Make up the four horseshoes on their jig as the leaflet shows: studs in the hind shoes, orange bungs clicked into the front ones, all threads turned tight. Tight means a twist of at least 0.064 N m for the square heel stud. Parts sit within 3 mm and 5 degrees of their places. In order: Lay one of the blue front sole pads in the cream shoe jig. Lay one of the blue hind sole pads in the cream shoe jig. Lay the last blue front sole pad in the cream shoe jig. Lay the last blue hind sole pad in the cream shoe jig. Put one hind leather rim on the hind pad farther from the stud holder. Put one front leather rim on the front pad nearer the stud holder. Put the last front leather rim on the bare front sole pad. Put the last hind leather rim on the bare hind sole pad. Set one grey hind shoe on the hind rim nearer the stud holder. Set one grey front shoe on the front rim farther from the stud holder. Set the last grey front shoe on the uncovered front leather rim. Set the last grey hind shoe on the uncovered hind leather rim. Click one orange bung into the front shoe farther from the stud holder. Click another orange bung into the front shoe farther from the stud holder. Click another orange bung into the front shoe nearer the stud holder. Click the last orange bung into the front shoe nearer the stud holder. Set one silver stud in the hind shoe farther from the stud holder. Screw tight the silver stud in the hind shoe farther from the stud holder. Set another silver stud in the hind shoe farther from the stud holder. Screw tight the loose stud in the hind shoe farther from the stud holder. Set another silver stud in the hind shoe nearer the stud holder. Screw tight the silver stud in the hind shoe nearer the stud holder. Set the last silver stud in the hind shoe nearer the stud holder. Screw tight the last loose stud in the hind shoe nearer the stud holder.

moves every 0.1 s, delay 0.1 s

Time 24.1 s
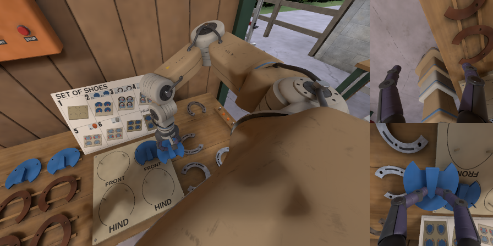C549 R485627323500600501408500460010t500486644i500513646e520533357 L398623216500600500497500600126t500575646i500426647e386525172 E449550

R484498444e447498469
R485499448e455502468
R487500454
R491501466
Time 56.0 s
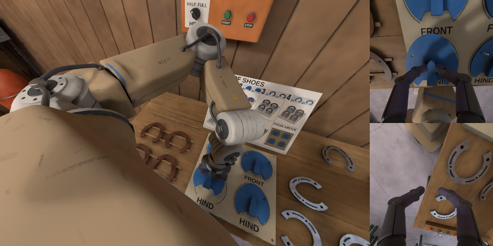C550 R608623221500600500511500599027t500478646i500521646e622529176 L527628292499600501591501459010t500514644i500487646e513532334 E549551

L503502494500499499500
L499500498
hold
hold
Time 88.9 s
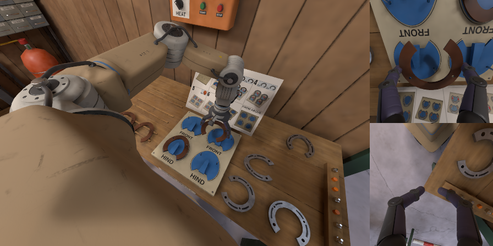C550 R609623221500600500511500599027t500478646i500521646e622529176 L541628346500600500416500554123t500570646i500430647e493535350 E549551

L519505488
L513509492
L506511496501501500500
L501507498
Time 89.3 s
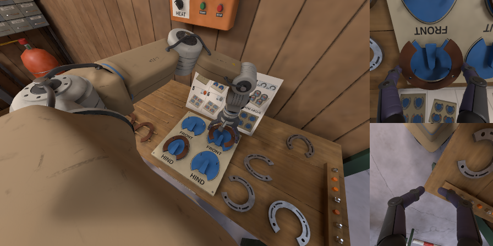C550 R608623221500600500511500599027t500478646i500521646e622529176 L547631343500600500416500554123t500570646i500430647e499537347 E549551

L499501499500500499500
L499498500
hold
hold
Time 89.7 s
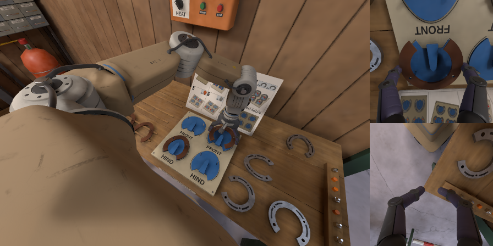C550 R609623221500600500511500599027t500478646i500521646e622529175 L548633342500600500416500555123t500570646i500430647e500539346 E549551

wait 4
L498499500
L497499500
L497499500
L498499500
hold
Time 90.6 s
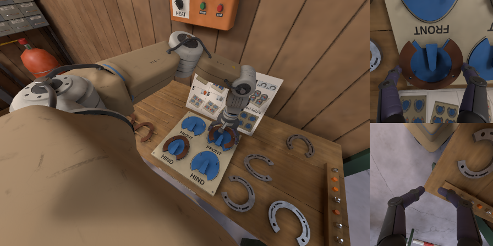C550 R609623221500600500511500599027t500478646i500521646e622529175 L547633343500600500416500555123t500570646i500430647e499539346 E549551

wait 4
L498500501501500500500
L497502503503500500500
L497504502
L498506500
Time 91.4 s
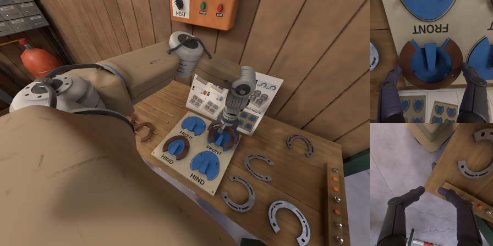C550 R609623221500600500511500599027t500478646i500521646e622529175 L547634344500600502416499555123t500570646i500430647e499540346 E549551

L499508500
L499508500
L499507500
L498505499
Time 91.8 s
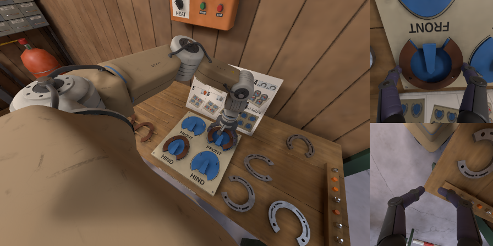C550 R609623221500600500511500599027t500478646i500521646e622529175 L547638344500600502416499555123t500570646i500430647e500542345 E549551

L498502499
hold
L499499500
hold
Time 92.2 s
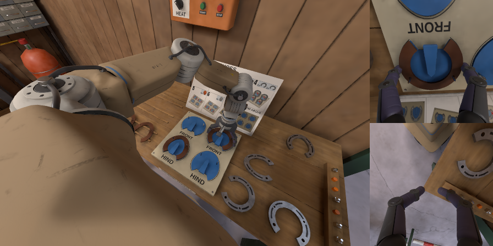C550 R609623221500600500511500599027t500478646i500521646e622529176 L547639344500600503416499555123t500570647i500430647e500543345 E549551

Lt500481504i500529505
Lt500494502i500510503
Lt500501500i500499500
Lt500503500i500497500
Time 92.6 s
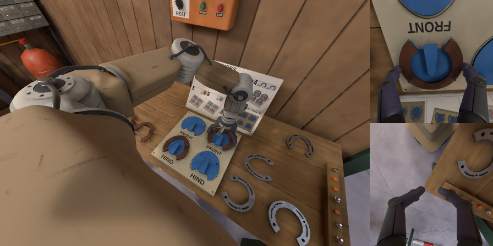C550 R609623221500600500511500599027t500478646i500521646e622529176 L547639344500600503416499555126t500571646i500429647e500543345 E549551

Lt500504500i500495499
Lt500508497i500493497
Lt500506497
Lt500503498i500497498
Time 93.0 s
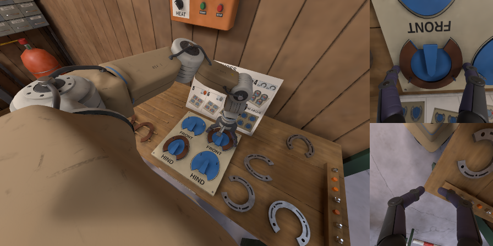C550 R609623221500600500511500599027t500478646i500521646e622529176 L547639344500600503416499555126t500579644i500422645e500543345 E549551

hold
hold
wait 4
L498487500
L496476500
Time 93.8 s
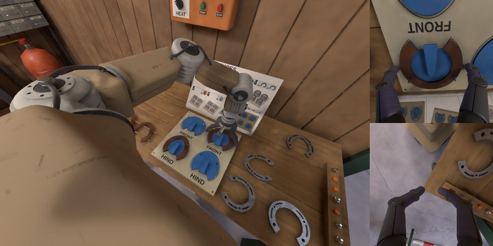C550 R609623221500600500511500599027t500478646i500521646e622529175 L547637344500600503416499555126t500579644i500421644e500541346 E549551

L487472502
L475475506e478480514
L458484511e465487521
L444494514499501500500e452495524
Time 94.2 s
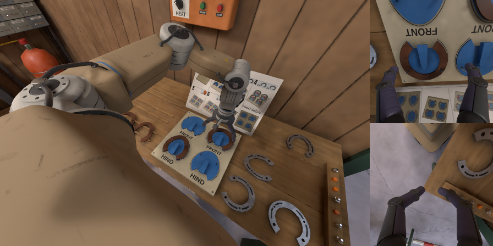C550 R608623221500600500511500599027t500478646i500521646e621529176 L540628346501600503416499555126t500579644i500421644e493535350 E549551

L439498516
L439499515
L440499514
L440499515
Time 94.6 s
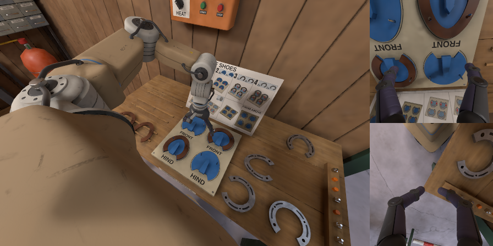C550 R609623221500600500511500599027t500478646i500521646e622529175 L511627353501600502417500556126t500579644i500421644e463534359 E549551

L441499515499501501500
L442499514
L441499515
L440499515
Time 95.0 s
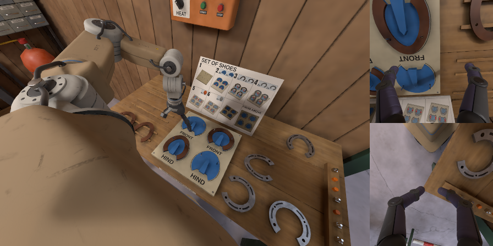C550 R609623221500600500511500599027t500478646i500521646e622529175 L485627360501600501417500556126t500579644i500421644e437535356 E549551

L440498514500500501500
L441498514
L443499514
L443499514500501501500
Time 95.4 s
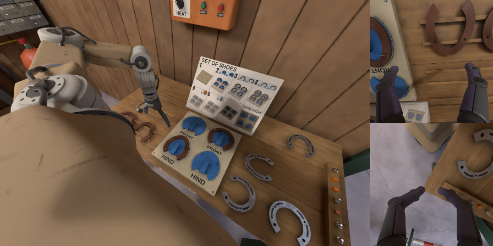C550 R609623221500600500511500599027t500478646i500521646e622529175 L459627366501600501417500556126t500579644i500421644e415537345 E549551

L442499514
L443499514
L444498513e481495482
L445498513
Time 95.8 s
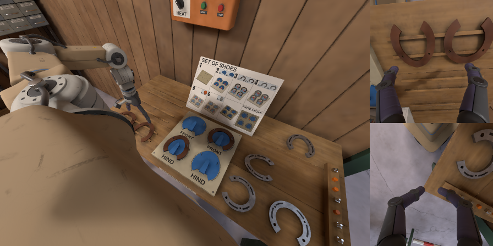C550 R609623221500600500511500599027t500478646i500521646e623529176 L434627372500600500418500557126t500579644i500421644e403537334 E549551

L455498511
Re499500501 L468500508e497494497
L473504506500501501500
L477507505
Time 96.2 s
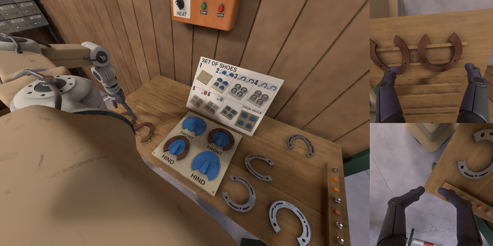C550 R609622221500600500511500599027t500478646i500521646e623529176 L417628377500600500418500558126t500579644i500421644e401534332 E549551

L486510503
L492512501
L497507500
hold
